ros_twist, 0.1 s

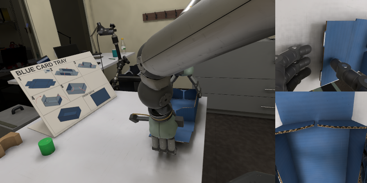R 479 -35 800, -3 10 -99, -100 -5 2, 126, tips 0 -87 139, 23 74 146, 0 74 146, -23 74 147. L 465 293 777, 1 -45 -89, 4 -89 45, 33, tips 0 25 144, 23 -25 146, 0 -26 146, -23 -25 146. Base. Camera 344 723 1127, 41 -83 -37, -91 -41 -9

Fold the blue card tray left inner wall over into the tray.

right_twist: {linear: {x: 0.000, y: 0.000, z: 0.000}, angular: {x: 0.00, y: 0.00, z: 0.00}}
right_gripper: {position: 0.126}
right_thumb: {thumb_x: 0.000, thumb_y: 0.000, thumb_z: 0.000}
right_index: {index_x: 0.000, index_y: 0.000, index_z: 0.000}
right_middle: {middle_x: 0.000, middle_y: 0.000, middle_z: 0.000}
right_ring: {ring_x: 0.000, ring_y: 0.000, ring_z: 0.000}
left_twist: {linear: {x: 0.000, y: 0.000, z: 0.000}, angular: {x: 0.00, y: 0.00, z: 0.00}}
left_gripper: {position: 0.036}
left_thumb: {thumb_x: 0.000, thumb_y: 0.000, thumb_z: 0.000}
left_index: {index_x: 0.000, index_y: 0.000, index_z: 0.000}
left_middle: {middle_x: 0.000, middle_y: 0.000, middle_z: 0.000}
left_ring: {ring_x: 0.000, ring_y: 0.000, ring_z: 0.000}
cmd_vel: {linear: {x: 0.000, y: 0.000}, angular: {z: 0.00}}
